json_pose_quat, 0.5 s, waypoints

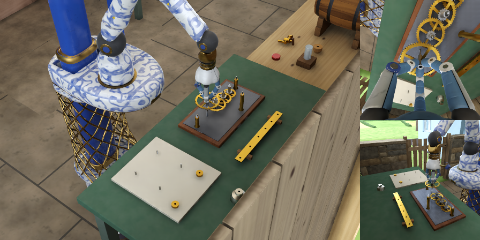R 445 89 940, 0 0 -100, 100 -1 0, 7, tips 0 -10 146, 10 6 146, -11 6 146. Base. Camera 1177 -971 2094, -45 55 -70, 79 61 -4
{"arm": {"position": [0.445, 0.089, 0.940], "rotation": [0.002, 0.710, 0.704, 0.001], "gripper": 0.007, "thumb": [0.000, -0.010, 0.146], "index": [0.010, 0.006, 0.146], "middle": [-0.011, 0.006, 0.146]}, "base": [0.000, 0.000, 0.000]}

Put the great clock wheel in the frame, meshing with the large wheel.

{"arm": {"position": [0.444, 0.089, 0.928], "gripper": 0.000, "thumb": [0.000, -0.001, 0.142], "index": [-0.003, 0.000, 0.139], "middle": [0.002, -0.001, 0.138]}}
